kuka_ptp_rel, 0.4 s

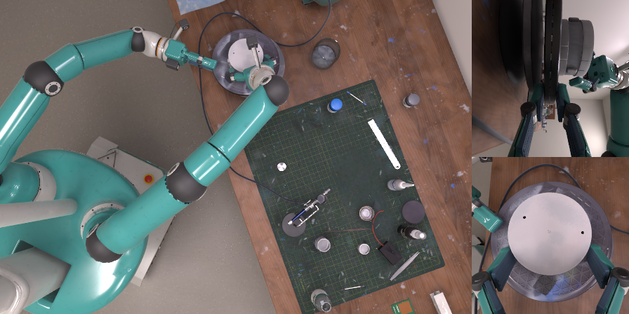R joints 16 44 46 13 70 110, 672 -331 110, 38 42 -83, 73 -68 -1, 91. L joints -16 77 54 88 60 142, 638 -225 65, 11 -99 -1, 0 -1 100, 16. Torso joints 364. Camera 352 -440 1149, 7 3 -100, 43 -90 0

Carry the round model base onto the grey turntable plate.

R: PTP_REL {A1 0.12, A2 0.41, A3 0.37, A4 0.10, A5 -0.69, A6 -0.30}
R: GRIP(84.0)
L: PTP_REL {A1 0.22, A2 0.82, A3 -0.81, A4 -0.14, A5 0.16, A6 0.03}
L: GRIP(0.2)
